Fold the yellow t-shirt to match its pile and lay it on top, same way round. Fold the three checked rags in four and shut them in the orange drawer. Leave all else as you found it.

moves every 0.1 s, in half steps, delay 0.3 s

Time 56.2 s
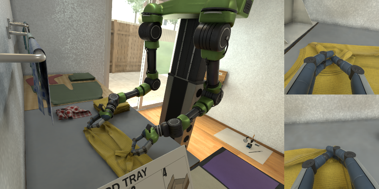C521 R435629440433543439433500574000t500498644i512495644m488507647e526580536 L503626394433543439433500574000t500506644i512497646m488497646e612568466

R500500500
hold
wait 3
R501500498 L498500499
R499500497
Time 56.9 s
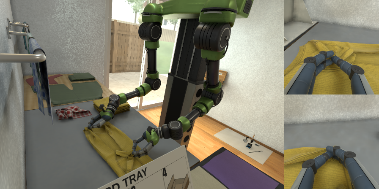C521 R435630440433542439433500574000t500499644i512495644m488507647e527580536 L503628394433542439432499574000t500506644i512497646m488497646e612568466

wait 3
R502500504 L505500503
R506500506 L509502508
R506500509 L513502513
R506500509 L513502513
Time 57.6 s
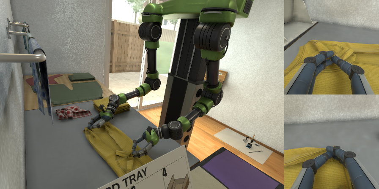C521 R435630440433542439433500574000t500499644i512495644m488507647e526580536 L503628394433542439432499574000t500506644i512497646m488497646e612568466

R506500509 L513502513
R505500508 L514504511
R506498506 L513504513
R506498506 L512504510
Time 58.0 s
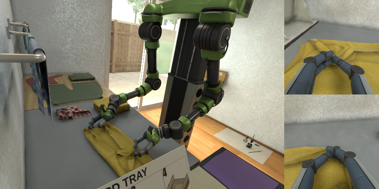C521 R436630441433542439433500574000t500499644i512495644m488507647e528579536 L505628396433542439432499574000t500506644i512497646m488497646e614567467

L509502508498502499500
R502500504
hold
L500500500500500500500
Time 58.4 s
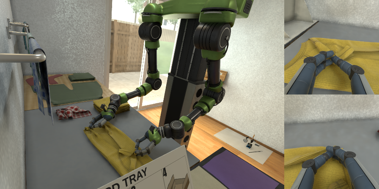C521 R437630442433542439433500574000t500499644i512495644m488507647e529579537 L507629398433542439432499574000t500506644i512497646m488497646e615565468

hold
hold
Rt500523484i500486490m500477487 Lt500476485i500520488m500519489
Rt500505495i500503498m500493495 Lt500492495i500504495m500503496
Rt500484501i500519502m500511499 Lt500512501i500485500m500485500
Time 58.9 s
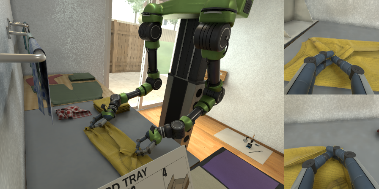C521 R437630442433542439433500574000t500498644i512495644m488507647e529579537 L507629398433542439433500574000t500506644i512497646m488497646e615565468

Rt500478502i500525502m500518500 Lt500520502i500479500m500482500
Rt500472503i500522503m500520500 Lt500523503i500477501m500478501
Rt500482502i500519502m500513501 Lt500514502i500486501m500487501
Rt500493500m500505500 Lt500505500i500495500
Lt500499500m500499500
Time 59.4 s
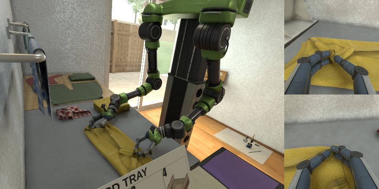C521 R437630442433542439433500574021t500480645i512515646m488521646e529579537 L507629398433542439433500574024t500522645i512480646m488481646e615565468

Rt500502500m500499500 Lt500499500i500501500
Rt500501500i500499500
Rt500503499i500497499m500497499
Rt500506498i500494499m500495499
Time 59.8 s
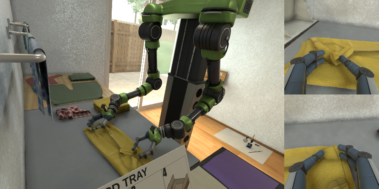C521 R437630442433542439433500574034t500474645i512524646m488525646e529579537 L507629398433542439433500574034t500526646i512475646m488475646e615565468

Rt500505499
Rt500503500i500497500m500498500
R505490503501500498500 L504490505502500497500
R512476510507500493500t500499501 L511476512507500493500
R519462514512500489500 L517460518512500489500
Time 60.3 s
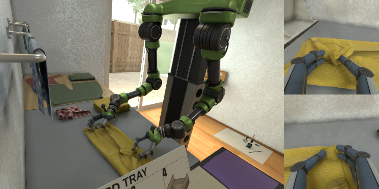C521 R437630442433542439433500574025t500479644i512519645m488521646e529579537 L507629398433542439433500574034t500527646i512475646m488475646e615565468

R522452518513500487500t500495501i500506501m500504501 L522454521513498487500
R521448516514500485500t500496501 L517448515514498485500
R520446510514500485500m500503501 L506446506514500485500
R517444503515500483500 L498446496514500485500
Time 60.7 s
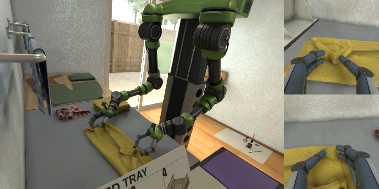C521 R440625444435549441432500574027t500477645i512520646m488522646e532578539 L510624401435549442433500574034t500527646i512475646m488475646e619562470

R514442500515500483500 L492446490515500483500
R513442499515500483500 L490446489515500483500
R514442497514500485500 L490444489515500483500
R515442498514500485500 L492444490515500483500
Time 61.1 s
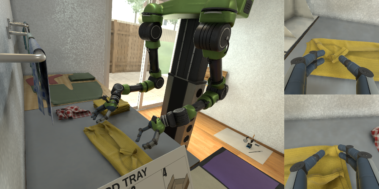C521 R443616446440559446432500574034t500474646i512525647m488525647e533577541 L510615401440559446433499574034t500527646i512475646m488475646e620561471

R515440498514500485500 L492444490515500483500
R515440498515500483500 L492444490514500485500
R515442498515500483500 L490446489514498485500
R513452499513500487500 L494456491511498486500
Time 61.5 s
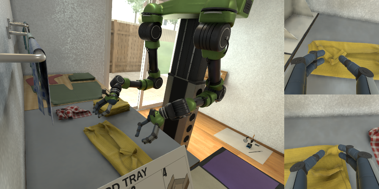C521 R446607445446568451432499574034t500474646i512525647m488525647e530578540 L509606400446569452433499574034t500527646i512475646m488475646e616564469

R507470500508502491500 L496472495
L499486497
hold
hold
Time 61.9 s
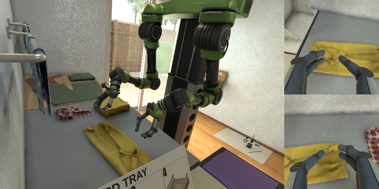C521 R448599445452576457433499574034t500474646i512525647m488525647e525580537 L508599398452576456432500573034t500527646i512475646m488475646e611569465

R502500501
hold
hold
R500496500 L500496500
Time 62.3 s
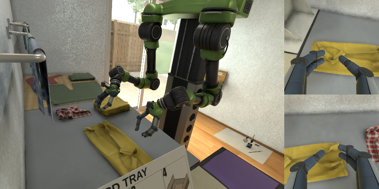C521 R448598445452577457433500574034t500474646i512525647m488525647e525580537 L508598398453577456432500573034t500527646i512475646m488475646e610569465

R500482500e500482500 L500482500e500482500
R500462500e500464500 L500464500e500464500
R502446501e500448500 L500446500e498450499
R502438501e498446499 L502438501e498446499
R502438501e498446499 L502436501e498448499
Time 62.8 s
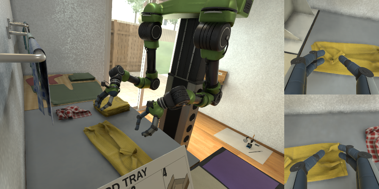C521 R448596445452577457433500574034t500474646i512525647m488525647e525578537 L508595398453577456432500573034t500527646i512475646m488475646e610567465

R500446500e500446500 L502446501e500446500
R500462500e503452502 L500464500e502452501
hold
hold
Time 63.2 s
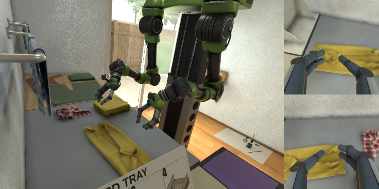C521 R448585445452577457433500574034t500474646i512525647m488525647e524569537 L508585398453577456432500573034t500527646i512475646m488475646e610558465

hold
hold
R490512496506500494500t500501500i500499500m500499500 L482512524504500498500t500498500i500501500m500501500
R478526493513500487500 L466526547505500496500t500494498i500504499m500504499
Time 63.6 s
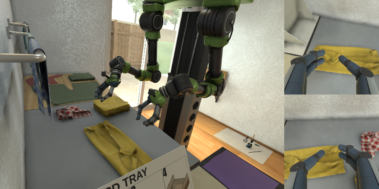C521 R448583445452577457433500574034t500474646i512525647m488525647e525565537 L508583398453577456432500573034t500527646i512475646m488475646e610554465

R469538490516500482500 L452538565506502494500t500498500i500501500m500501500
R467540489517500480500 L449542567506502494500t500501500
R468542487518500478500 L449544567507502493500t500502501
R468542487520498479500 L447542569507500493500
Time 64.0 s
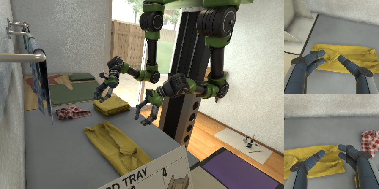C521 R445587444457581461433499574032t500475646i512524647m488524647e520566533 L503587404454578458432500573028t500523645i512477646m488477646e615555457

R467542489520500479500 L446542570507500493500
R466540490520500479500 L446542570507500493500
R467540489518500478500 L448542571509502494500
R467540489518500478500 L449542570509502494500
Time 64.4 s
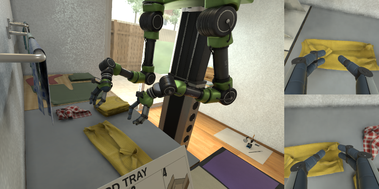C521 R440594442467590470432500574032t500475646i512524647m488524647e511568524 L494594415458582461432500573031t500525646i512476646m488476646e614558441

R469542490518500478500 L449542570509502494500
R470542491517500480500 L449542570507502493500
R478542493515500483500 L445542572507500493500
R489542495513500487500 L443542573505500492500
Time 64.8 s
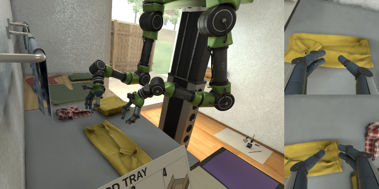C521 R435602441479596480432500574032t500475646i512524647m488524647e501567516 L486602427461585465433500574031t500525646i512476646m488476646e605562433

R497542498512500489500 L439542570505500492500
R500542500511500490500 L439542570506500490500
R498542499509500489500 L439542570506500490500
R498542499509500489500 L439542570506500490500
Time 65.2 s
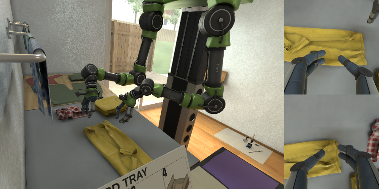C521 R432609440488599489432500574032t500475646i512524647m488524647e494566511 L476609438466588467433501574031t500525646i512476646m488476646e592566430

R498542499509500489500 L439542570506500490500
R498542499508500491500 L439542570506500490500
R500542500508500491500 L439540570506500490500
R498540499508500491500 L444538566506500490500
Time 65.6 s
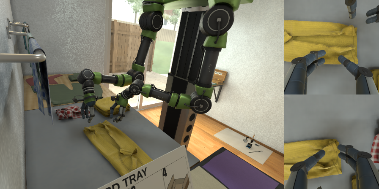C521 R431617439494600494432500574032t500475646i512524647m488524647e491565509 L465617450471591470432503574031t500525646i512476646m488476646e577568432

R500528500 L460526548
hold
hold
hold
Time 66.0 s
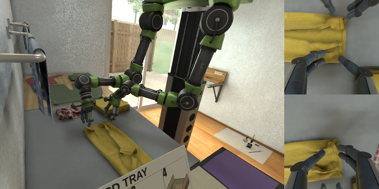C521 R431624439500600499432501574032t500475646i512524647m488524647e488564506 L456624461477593473432505574031t500525646i512476646m488476646e563567437

hold
hold
hold
R503510499503500499500 L502510501
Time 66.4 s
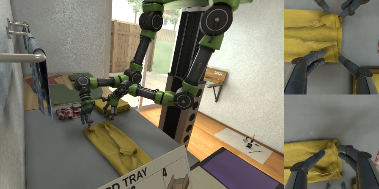C521 R431624440500600499432501574032t500475646i512524647m488524647e487564506 L455624462477594473432505574031t500525646i512476646m488476646e562567437

R506520499 L504520500
R507530500 L506528501499502497500
R507532500 L508530503
R507532500 L508530503
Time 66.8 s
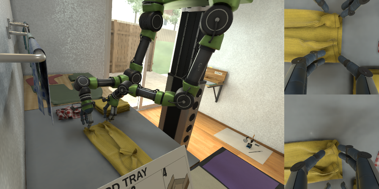C521 R431626439500600500432500574032t500475646i512524647m488524647e487564506 L455626462477594473432504574031t500525646i512476646m488476646e562567437

R507530500 L508530503500500500500
R506520499 L506520501
hold
R503502499
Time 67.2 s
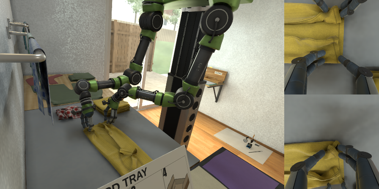C521 R432631439500600500432500574032t500475646i512524647m488524647e487564505 L456631463478594473433506574031t500525646i512476646m488476646e561567437

hold
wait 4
R504498500
hold
hold
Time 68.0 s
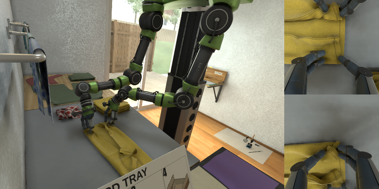C521 R432633439500600500432500574032t500475646i512524647m488524647e487564505 L456632463478594473433505574031t500525646i512476646m488476646e562567437

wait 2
L503500499
R502502501 L503502499
R502504501 L503504499
R502506501 L501504498
R500506500 L501506498
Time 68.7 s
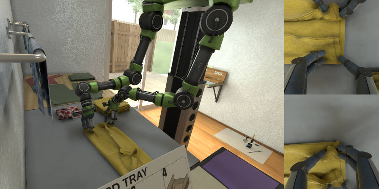C521 R433633439500600500432500574032t500475646i512524647m488524647e487564505 L456632463478594473433505574031t500525646i512476646m488476646e562567437

L499506497
R503504499 L501506498
L501506498
L501504498
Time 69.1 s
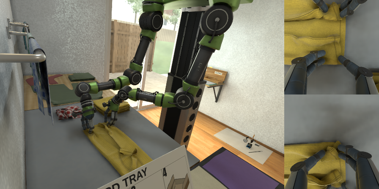C521 R432634439500600500432500574032t500475646i512524647m488524647e487564505 L456633462478594473433505574031t500525646i512476646m488476646e561567437

R502504501t500499500 Lm500499501
Lt500501500
hold
Lm500499502
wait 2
R503504499t500504500i500495500m500495500 Lt500495500i500505500m500505500
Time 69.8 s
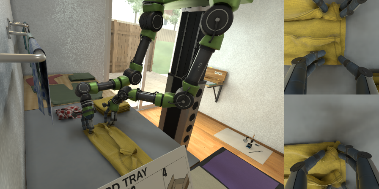C521 R433634439500600500432500574032t500475645i512524647m488524647e487564505 L456633462478594473433505574031t500525645i512476646m488477647e561567437

R504504498 L504506498
R505504496i500495500m500495500 L505504496m500505500
R507504497t500504500i500495500m500495500 L506504494t500495500i500505500m500505500
R507504497t500504500i500495500m500495500 L506504494t500495500i500504500
R507504497i500495500m500495500 L506504494t500495500i500504500m500504500
R507504497t500504501i500495500m500495500 L508504495t500495500i500505500m500504500
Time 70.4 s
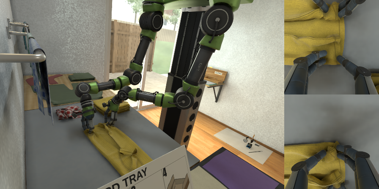C521 R433634439500600500432500574024t500479645i512519647m488520647e487564505 L456633462478594473433506574023t500521645i512481646m488480646e561567437

R507504497i500495500m500495500 L506504494t500495500m500504500
R507504497t500504500i500495500m500495500 L506504494t500495500i500505500
R508504495t500505500i500495500m500495500 L506504494t500495500i500505500m500503501
R508506495t500505500i500494500m500495500 L506504494t500495500i500505500m500503501
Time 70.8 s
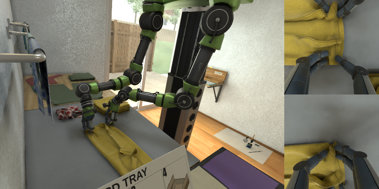C521 R434634438500600500432500574015t500483645i512514647m488515647e487564505 L457633461478594473433506574013t500515646i512486646m488484646e562567437

R508504495i500494500m500494500 L506504494t500495500i500505500
Rt500505500i500493499 Lt500494500i500505500m500503501
R506506499t500501500i500492499m500493499 L504504498t500494500i500505500m500503501
Ri500497499m500492499 L504504498t500493499i500506500m500503501
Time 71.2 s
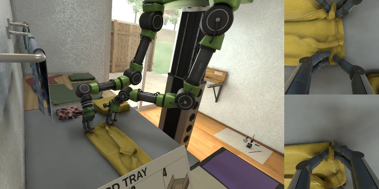C521 R434634437500600500433500574007t500487646i512511647m488511647e487564505 L458633460478594473433505574004t500510646i512491647m488488646e563567436

R504506500t500513495i500488495m500488495 Lt500495499i500507499m500499501
Rt500525487i500479489m500480490 Lt500491496i500507497m500504499
Rt500533479i500472484m500474484 L503506499t500479488i500516491m500513494
R503504502t500532480m500474485 Lt500469479i500525485m500522489
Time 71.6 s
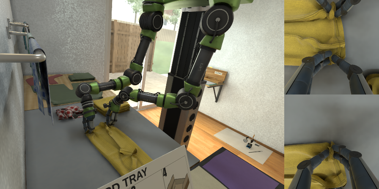C521 R435633437500600500433500574005t500486646i512509648m488508648e487564505 L458633460478594473433505574000t500507647i512493648m488490646e564567436

Rt500531481 Lt500467477i500527484m500524488
hold
Lm500522489
hold
hold
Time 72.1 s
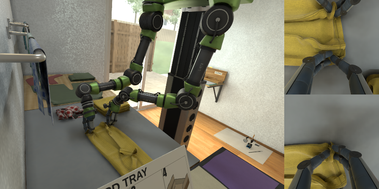C521 R435634437500600500433500574002t500489645i512508647m488508647e488564505 L458633460478594473433505574000t500504645i512494647m488492645e564567436

hold
R510484495499500502500 L509484494499500502500
R516466489497500505500 L516466486497500505500
R522450481493500507500 L522450481496500507500
R524442480493500507500 L524442480496500507500
R527440477493500507500 L525442478496500507500
R527442477493500507500 L527442477496500507500
